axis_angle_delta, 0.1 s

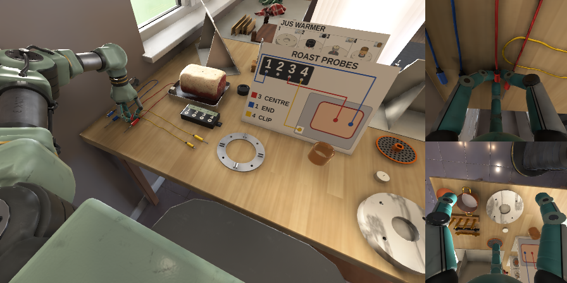R 334 -430 1123, 0 0 -100, 42 91 0, 142, tips 0 -82 147, 71 41 147, -71 41 147. L 463 587 876, -14 -2 -99, 61 -79 -7, 14, tips 0 15 146, 9 -6 146, -16 -10 146. Base. Head 25 51. Camera 92 31 1417, 57 27 -78, 43 -90 0

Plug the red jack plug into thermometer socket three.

right position: 0.1 0.1 0.0
left position: 0.1 0.1 0.4; rotation: -0.07 -0.94 0.33 0.1; gripper: 0.0; thumb: 0.0 -1.5 -0.8; index: -1.6 1.0 -1.2; middle: 1.9 1.1 -1.0
base: 0.0 0.0 0.0
